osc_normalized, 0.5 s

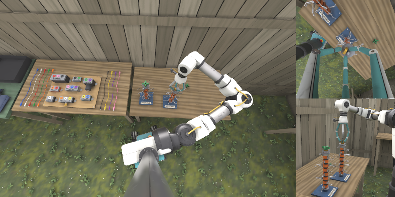R 377 -347 342, 0 0 -100, 3 -100 0, 31, tips 0 -22 199, 19 11 199, -19 11 200. Base. Camera 46 -26 1165, 35 -9 -93, -27 -96 0

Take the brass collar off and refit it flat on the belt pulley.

[-0.003, 0.000, -0.014, 0.000, 0.000, 0.000, 0.85, 0.000, 0.045, 0.000, -0.022, -0.016, 0.000, 0.045, -0.031, 0.000, 0.000, 0.000, 0.000]
